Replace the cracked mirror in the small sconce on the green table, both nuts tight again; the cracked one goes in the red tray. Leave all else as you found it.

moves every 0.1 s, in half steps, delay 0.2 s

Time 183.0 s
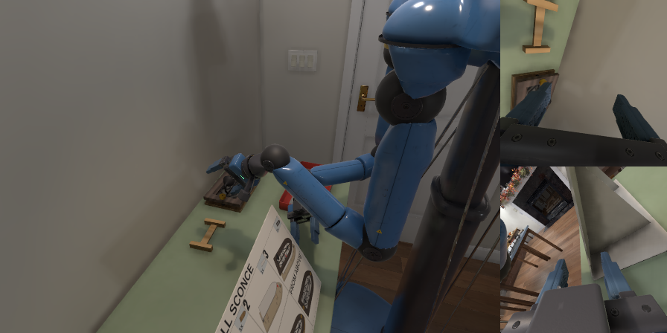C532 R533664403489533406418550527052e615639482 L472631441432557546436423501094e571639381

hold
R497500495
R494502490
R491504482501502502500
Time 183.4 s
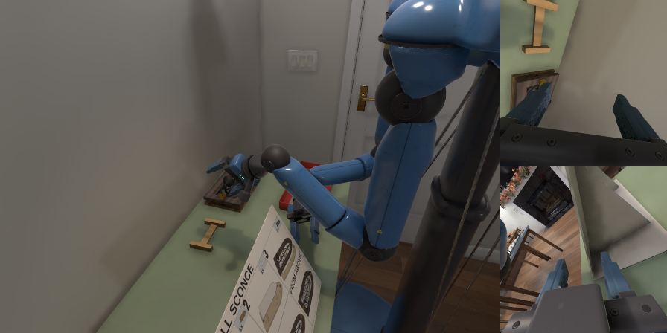C532 R533664403489533406418550527052e615639482 L472631441432557546436423501094e571639381

R489506474
R487506466
R487506463
R490506464
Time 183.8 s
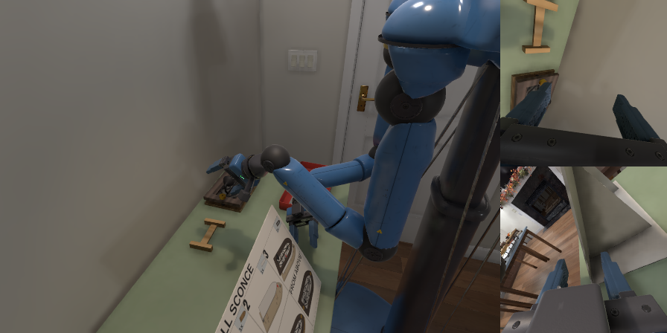C532 R531665399488533406418550528052e613639482 L472631441432557546436423501094e571639381

R492506467498502501500
R495502475
R498502485500500500500
R498500492
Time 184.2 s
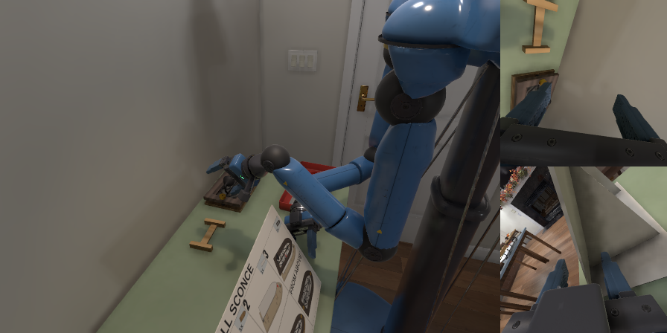C532 R528666391487532406418550528052e608639480 L472631441432557546436423501094e571639381

hold
hold
R501500502500500500460
R501500502500500500460
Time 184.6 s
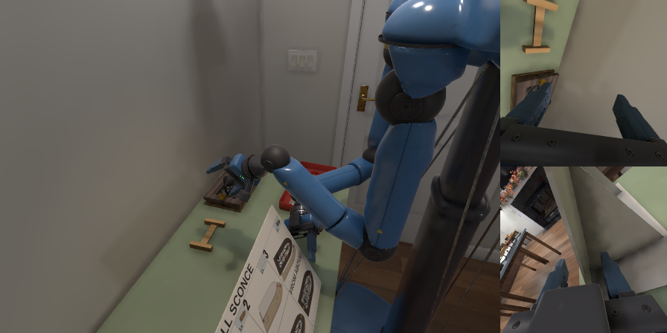C532 R528666389487532406418550528052e607639479 L472631441432557546436423501094e571639381

R500500500500500500460
R500500500500500500460
R500500500500500500469
hold
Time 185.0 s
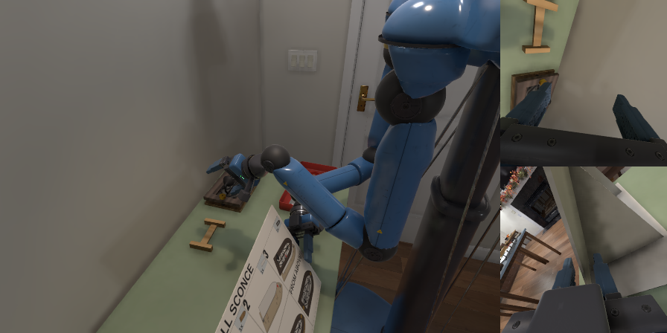C532 R528666389487532406418550528024e607639479 L472631441432557546436423501094e571639381

hold
hold
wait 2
R502498503
R503498510
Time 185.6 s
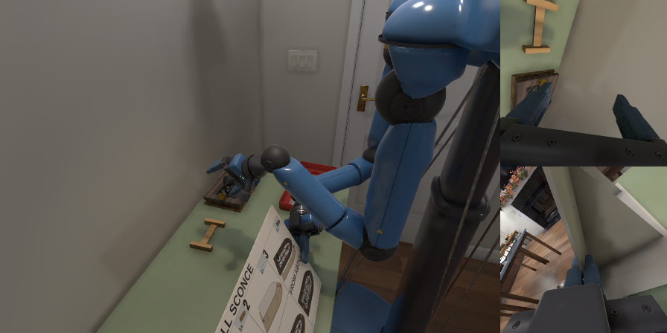C532 R528666389487532406418550528007e607639479 L472631441432557546436423501094e571639381

R507498519
R511498531
R515500545
R519500554
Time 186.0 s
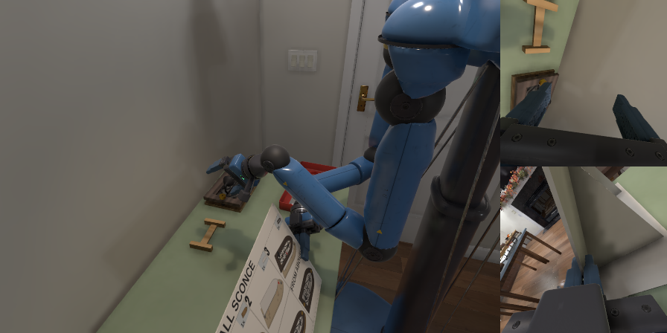C532 R529666392488532406418550528007e608639480 L472631441432557546436423501094e571639381

R520498560
R521498562
R522500564
R522500564
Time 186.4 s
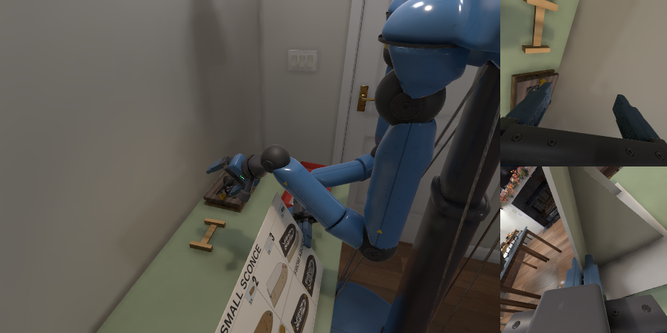C532 R533666405488532406418550528007e616639482 L472631441432557546436423501094e571639381

R522500564500498500500
R522500564
R522500564
R520500560
